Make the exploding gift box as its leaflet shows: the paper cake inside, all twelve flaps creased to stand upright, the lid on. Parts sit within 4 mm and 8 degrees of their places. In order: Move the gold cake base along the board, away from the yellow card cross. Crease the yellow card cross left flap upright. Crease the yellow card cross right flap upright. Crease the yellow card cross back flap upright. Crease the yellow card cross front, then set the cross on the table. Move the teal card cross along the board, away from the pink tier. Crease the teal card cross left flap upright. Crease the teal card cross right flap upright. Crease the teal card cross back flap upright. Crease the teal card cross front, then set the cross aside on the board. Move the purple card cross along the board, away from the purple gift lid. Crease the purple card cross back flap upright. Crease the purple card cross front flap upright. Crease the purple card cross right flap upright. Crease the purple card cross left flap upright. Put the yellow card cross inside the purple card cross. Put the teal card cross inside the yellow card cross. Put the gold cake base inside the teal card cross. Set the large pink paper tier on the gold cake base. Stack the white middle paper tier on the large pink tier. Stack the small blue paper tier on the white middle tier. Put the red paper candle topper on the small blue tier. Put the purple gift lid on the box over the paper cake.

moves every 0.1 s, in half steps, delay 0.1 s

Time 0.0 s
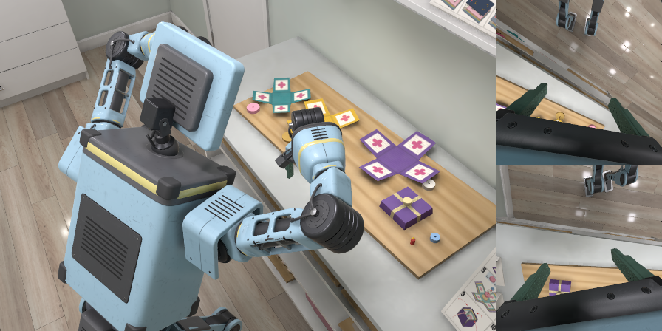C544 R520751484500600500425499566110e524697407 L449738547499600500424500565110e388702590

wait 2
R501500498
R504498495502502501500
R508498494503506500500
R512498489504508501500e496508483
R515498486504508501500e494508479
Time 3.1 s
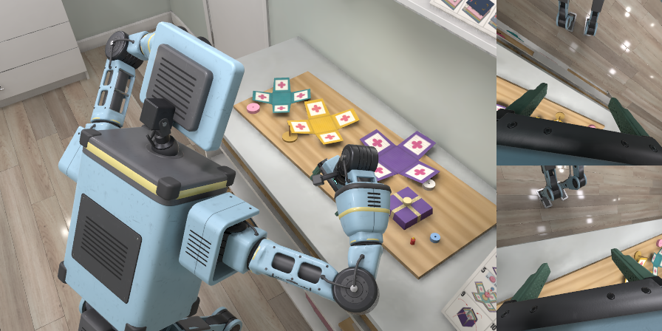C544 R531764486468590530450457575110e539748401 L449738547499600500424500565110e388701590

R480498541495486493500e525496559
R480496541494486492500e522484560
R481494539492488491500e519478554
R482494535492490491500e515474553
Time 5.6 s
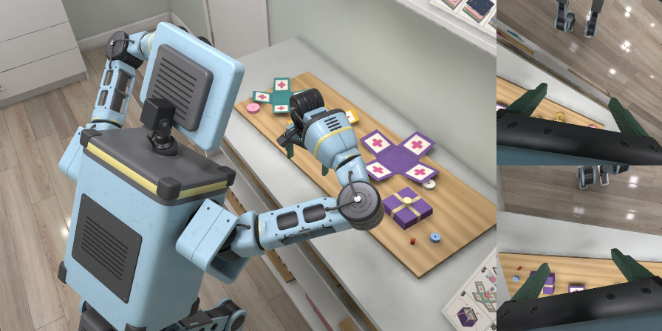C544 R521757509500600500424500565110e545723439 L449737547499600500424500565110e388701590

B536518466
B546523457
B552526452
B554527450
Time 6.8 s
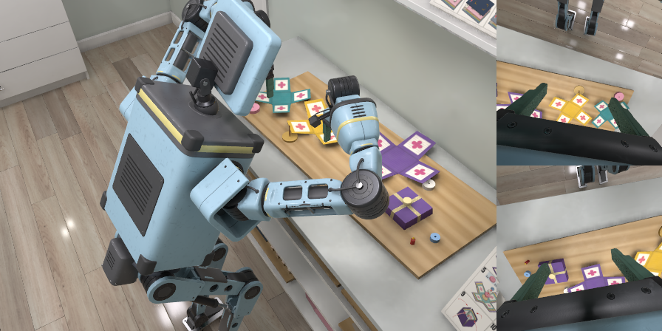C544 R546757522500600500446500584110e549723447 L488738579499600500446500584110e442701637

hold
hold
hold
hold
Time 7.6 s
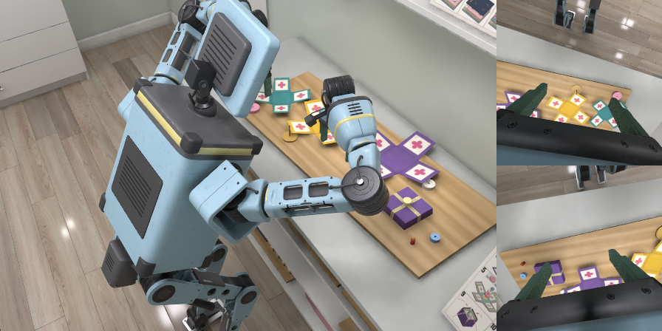C544 R543760527500600500446500584095e550723453 L486740585499600500446500584110e438705641

R458542597e507494596 L480530607
R458540597502500501488e501498599 L480530607
R457540599 L481532610
R459540600500500500488 L482532608e437540528
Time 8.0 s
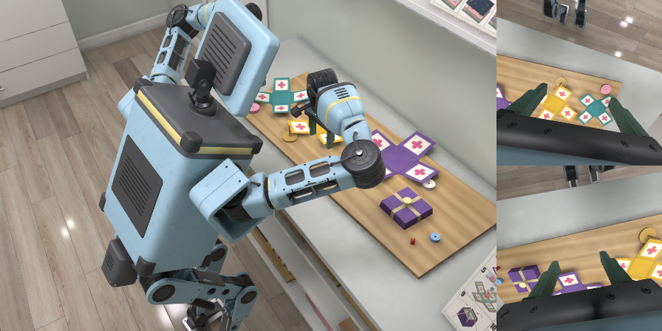C544 R534769549500600500446500584066e552722474 L482746608499600499446500584110e424715652

R459542600 L482530608e439538523
R459540600503500499489 L480530607e442534517
R459540600 L480532607
R459540600502500501488 L481530605
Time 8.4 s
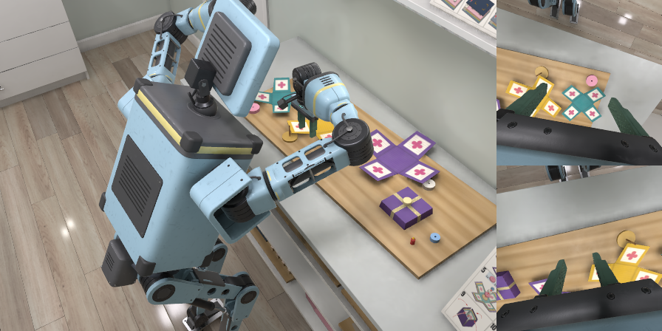C544 R525778570500600499446501584043e548725497 L477753631499600499446500584110e410724657

R459540600 L483528595
R460540598502500501492 L486522579
R463536591 L492514547
R468530575
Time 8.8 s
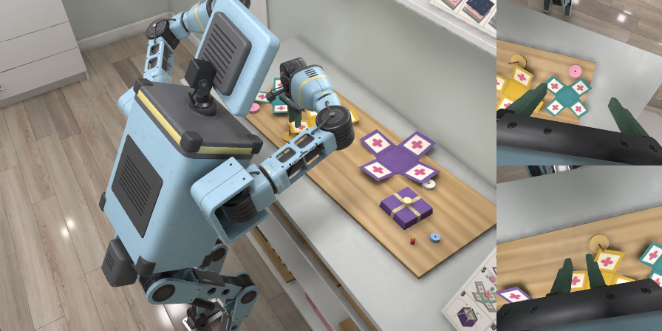C544 R516786592499600500446500584023e539730518 L473759652499600499446500584110e402730659

R483516543
R496506514 L501498498
hold
hold
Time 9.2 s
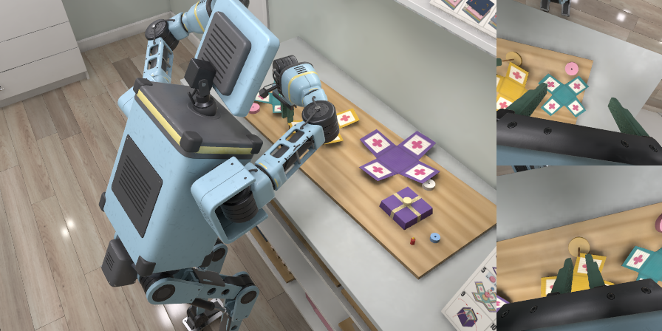C544 R512791602500600500446500584023e532734528 L473760654499600499446500584110e402731659

R502498501
R500496500e498494499 L501508498e511528505
Re500500500 L501518498e520562509
Re502510501 L500528500e518566508
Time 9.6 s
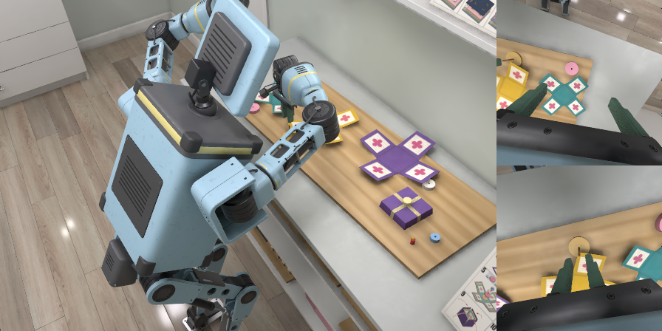C544 R512790602500600500446500584023e532733528 L473760654499600500446500584110e403733659

R502500501e502514501 L499528502e511548505
Re502512501 L500526500e504530502
R501502498e502512501 L500520500e502520501
Re500504500 Le499506502
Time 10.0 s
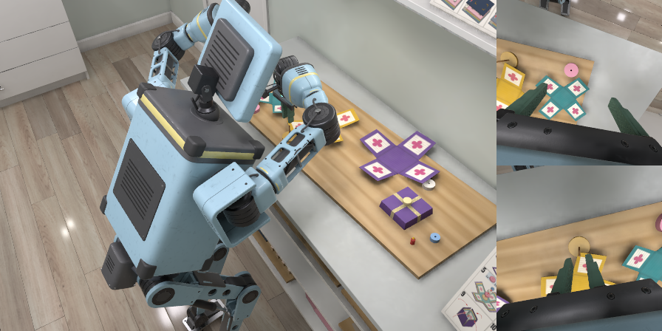C544 R512791602500600500446500584023e532736528 L473766654499600500446500584110e405744661

hold
hold
hold
hold
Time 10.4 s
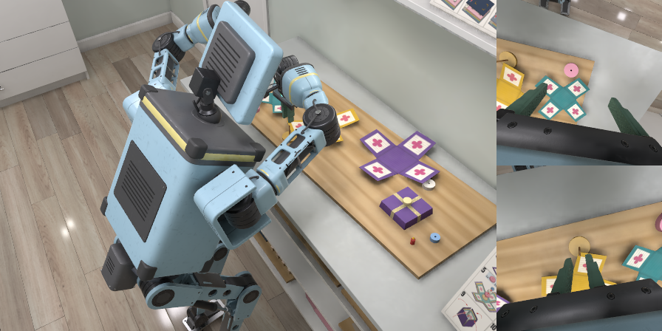C544 R512790602500600500446499584023e532736527 L473767654499600500446500584110e405745661

R502514501
R505528504499498497500
R505538504
R504538502500500500500
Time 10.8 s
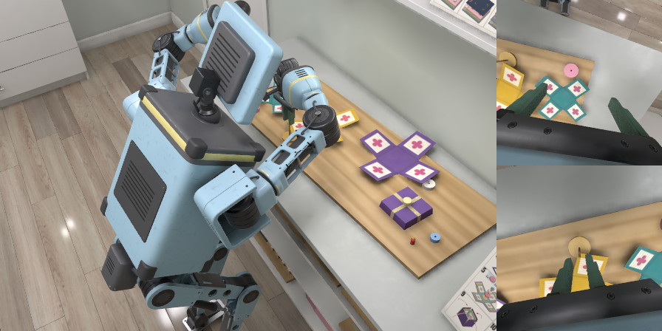C544 R512794603501600500446500584023e532738528 L473767654499600500446500584110e405745661

R504536500
R502530501
R500518500
R498506499
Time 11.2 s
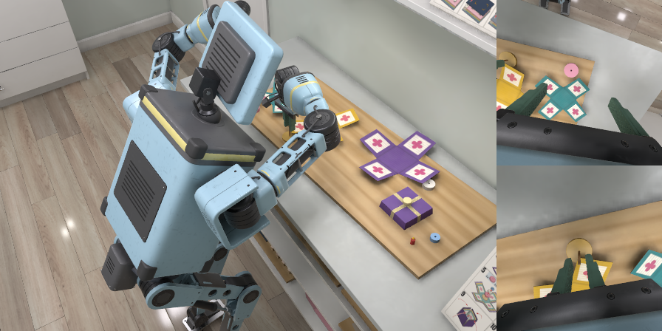C544 R513802603500600500446500584023e533742528 L473767654499600500446500584110e405745661

hold
R500500500500500500497
hold
hold
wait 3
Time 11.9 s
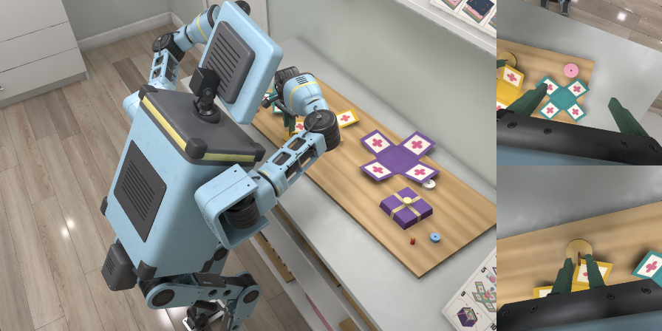C544 R513802603500600500446500584023e533742528 L473767654499600500446500584110e405745661

R500500500500500500497
hold
R500500500500500500497
hold
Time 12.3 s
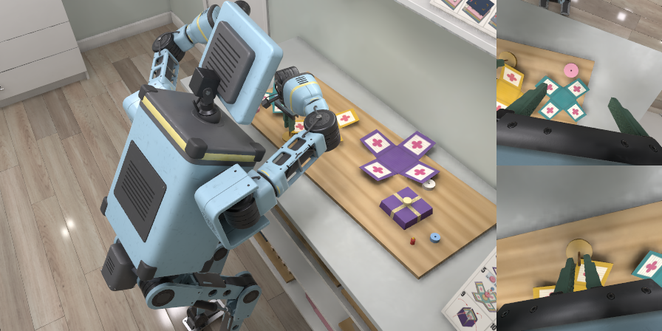C544 R513802603500600500446500584017e533742528 L473767654499600500446500584110e405745661

R500500500500500500497
hold
R500500500500500500497
hold
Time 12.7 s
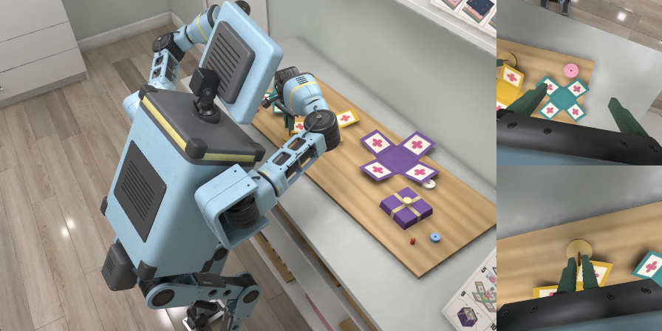C544 R513802603500600500446500584011e533742528 L473767654499600500446500584110e405745661

R500500500500500500497
hold
hold
hold
R500474500 L517516477496484489497e489500499
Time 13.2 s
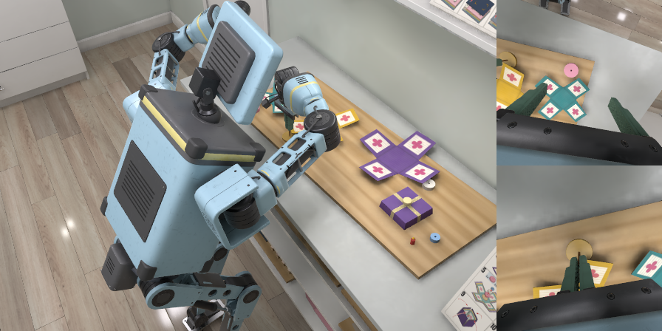C544 R513802603500600500446500584004e533742528 L473767654499600500446500584110e405745661

R501448498500500500506 L537534453490466478500e480504500
R503430493 L549546436486454467497
R507428484 L557552429484448462500
R522444462 L561556424484444462497
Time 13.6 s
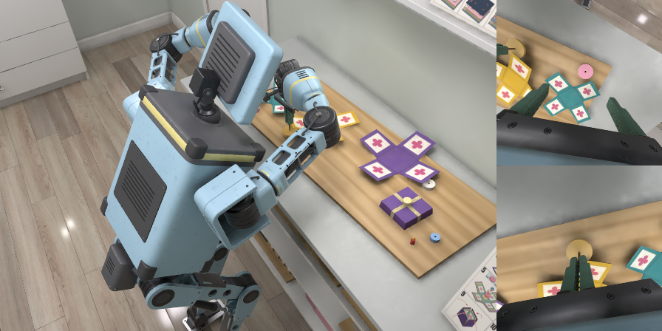C544 R513793602500600500446500584004e533738527 L480774645514599496430513571104e402746661

R537468433 L563556423482444461500
R548486414 L563556425483444459497
R551496407 L560554426483444459500e515526500
R552500405498500499500 L557554427482446461497e532534502
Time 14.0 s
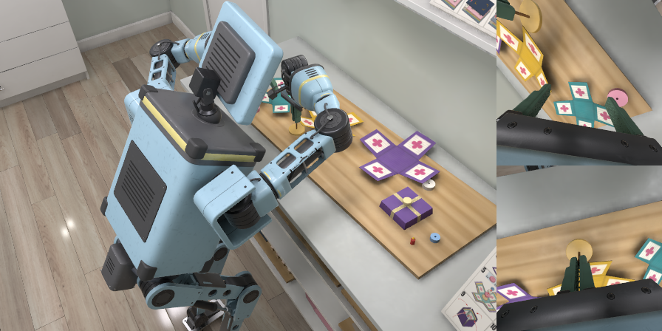C544 R520784590500600501446500584004e541733515 L493786630543590497416541535098e401753661

R551502407e540496408 L556550431484448462500e556558497
R554502406e535498404 L551546437485452465497e568570491
R554500406e529504403 L541536448487460470500
R552500405e522508403 L525522470490476482497
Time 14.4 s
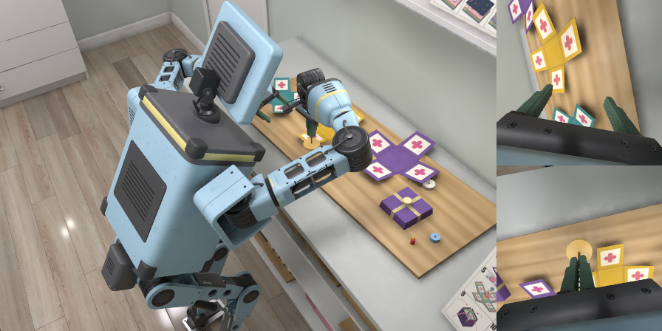C544 R532784569501600500446500584004e551733494 L504796615565576509424565497092e412764660

R552498405e516508397 L509506489
R552498405e510510397 L500500500499498497497
R552500405e503512402
R554502406e496514402 L500500500502500501497
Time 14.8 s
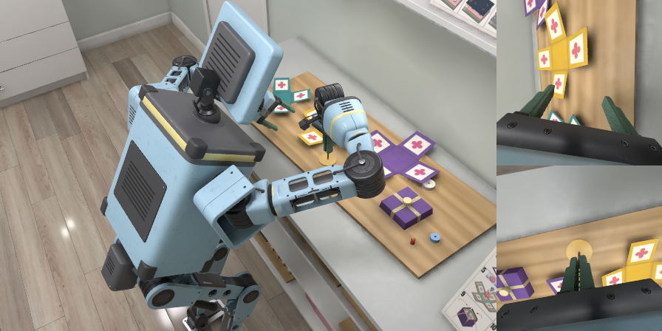C544 R543784548501600500446500584004e554735472 L508799611569571513431571486086e417768659

R554504406e490516401
R545518421e489520423 L500500500500500500497
R530538443e491524443
R517558468 L499500502500500500497
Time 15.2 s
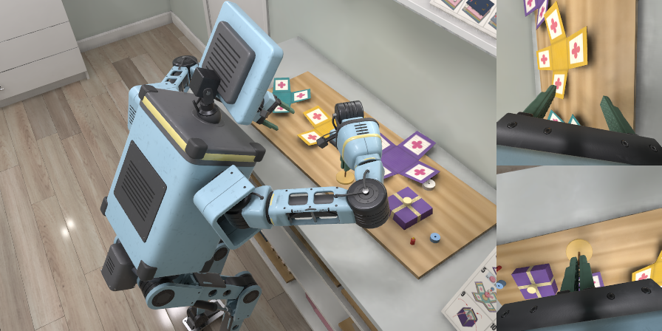C544 R554786529500600500446500584004e553739452 L508799611569571513430571486080e417768659

R507570490
R503560499 L502500501500500500497
R499542502
R499520502 L500500500500500500497
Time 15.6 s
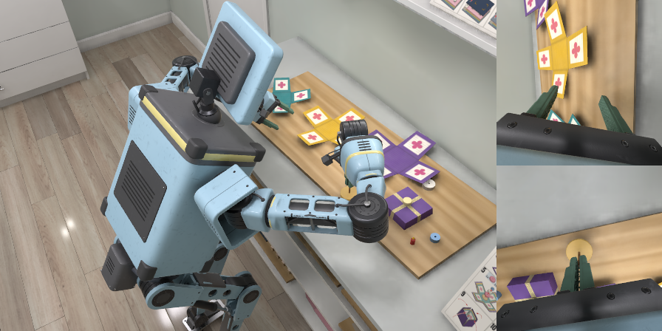C544 R556799524500600499446501584004e553745448 L508799611569571513430571486074e417769659

hold
L500500500500500500497
R500500500 L500500500
L500500500500500500497
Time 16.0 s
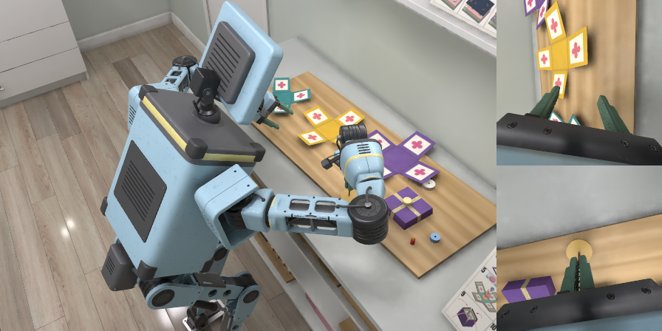C544 R556802525501600500446501584004e553746448 L508799611569571513430571486068e417769659

hold
L500500500500500500497
hold
L500500500500500500497
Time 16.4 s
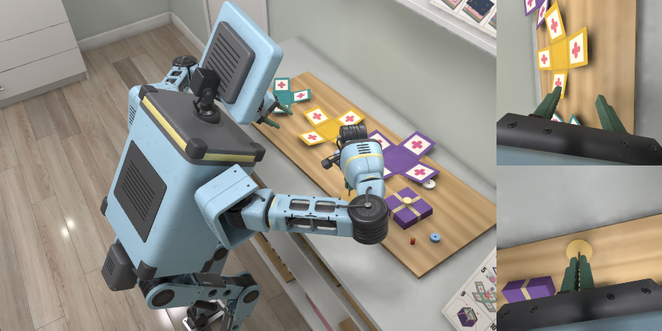C544 R556802525501600500446501584004e553746448 L508799611569571513430571486062e417769659

hold
L500500500500500500497
hold
L500500500500500500497
